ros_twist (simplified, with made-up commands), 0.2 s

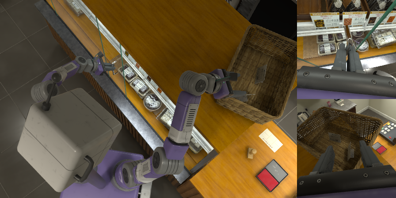R 349 -497 986, 34 -80 -50, -93 -36 -5, 60. L 638 82 411, 38 -67 -63, -87 -49 0, 10. Camera -137 -215 1922, 37 3 -93, 15 -99 3

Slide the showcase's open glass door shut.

right_twist: {linear: {x: 0.000, y: 0.000, z: 0.000}, angular: {x: 0.00, y: 0.00, z: 0.00}}
right_gripper: {position: 0.060}
left_twist: {linear: {x: -0.154, y: -0.175, z: 0.000}, angular: {x: -0.01, y: 0.00, z: -0.26}}
left_gripper: {position: 0.007}
